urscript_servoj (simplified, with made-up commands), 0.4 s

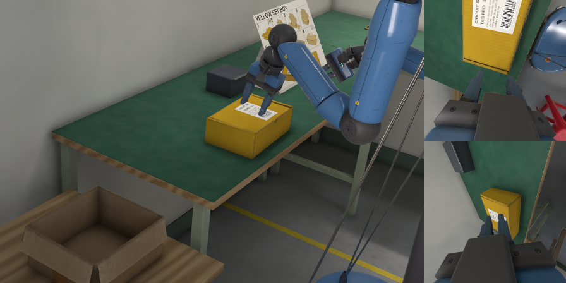R joints -2 -36 138 15 -55 83, 378 -157 177, 72 24 -65, -67 1 -74, 15. L joints -18 -1 123 -5 -106 -74, 444 115 164, 28 -1 -96, -96 0 -28, 52. Torso joints 741. Base. Camera -252 1582 870, 43 -78 -46, -85 -52 8
right: servoj([-0.0388, -0.6227, 2.4096, 0.2604, -0.9549, 1.4531])
right: rq_move(214)
left: servoj([-0.3144, -0.0252, 2.1527, -0.0791, -1.8534, -1.2910])
left: rq_move(114)
set_torso([0.741])
set_base([0.000, 0.000, 0.0000])

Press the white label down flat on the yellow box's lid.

right: servoj([-0.0343, -0.6191, 2.4066, 0.2635, -0.9579, 1.4491])
left: servoj([-0.1755, -0.1366, 2.3054, -0.0674, -1.7888, -1.4281])
